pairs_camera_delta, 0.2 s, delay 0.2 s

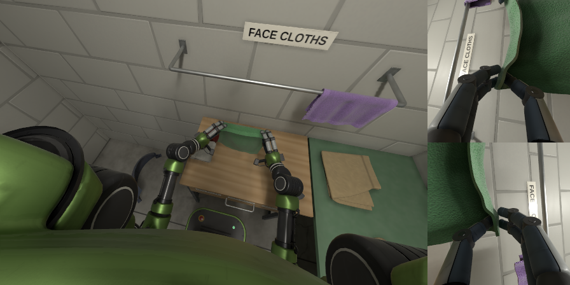R 227 -38 674, -21 -94 25, -6 -25 -97, 0, tips 0 -10 146, 12 6 148, -12 4 146. L 40 -78 699, 80 -60 9, 7 25 97, 0, tips 0 9 146, 12 -5 147, -12 -2 147. Base. Head 14 60. Camera 1638, 0 -50 -87

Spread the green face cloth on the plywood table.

R: position x=+0 y=+1 z=+29 rotation rx=-18.1 ry=-3.5 rz=+2.5 thumb thumb_x=+0 thumb_y=+29 thumb_z=-18 index index_x=+0 index_y=-25 index_z=-14 middle middle_x=+0 middle_y=-20 middle_z=-12 | L: position x=-2 y=+0 z=+29 rotation rx=-18.1 ry=-4.8 rz=+0.5 thumb thumb_x=+0 thumb_y=-30 thumb_z=-18 index index_x=+0 index_y=+24 index_z=-13 middle middle_x=+0 middle_y=+22 middle_z=-13 | base forward=+0 left=+0 turn_left=+0.0
